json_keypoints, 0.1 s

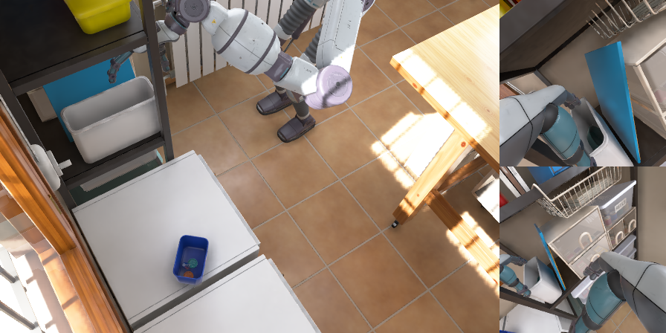R 580 76 358, 43 68 -59, 68 -68 -29, 119, tips 21 -14 152, 30 130 154, 6 130 155. L 826 229 359, 26 5 -97, -96 11 -25, 119, tips 21 17 151, 32 -141 149, 6 -145 152. Camera 1125 1144 1445, -31 -39 -86, -84 54 6
{"right": {"points": [527.6, -6.1, 428.0, 532.5, 123.0, 377.6, 626.9, 29.1, 337.8], "thumb": [21.3, -13.5, 151.9], "index": [30.0, 129.6, 153.6], "middle": [5.7, 130.2, 154.5]}, "left": {"points": [794.9, 223.0, 474.5, 758.8, 236.6, 341.3, 892.4, 220.8, 375.9], "thumb": [21.5, 17.1, 150.7], "index": [31.5, -140.7, 149.0], "middle": [5.8, -145.5, 152.3]}}

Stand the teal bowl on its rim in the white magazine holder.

{"right": {"points": [526.9, -6.0, 428.2, 532.0, 123.1, 377.8, 626.3, 29.1, 338.1]}, "left": {"points": [752.2, 223.0, 482.2, 715.8, 236.6, 349.1, 849.5, 220.8, 383.4], "thumb": [21.7, 16.7, 150.8], "index": [31.7, -142.8, 147.9], "middle": [5.9, -144.7, 152.2]}}
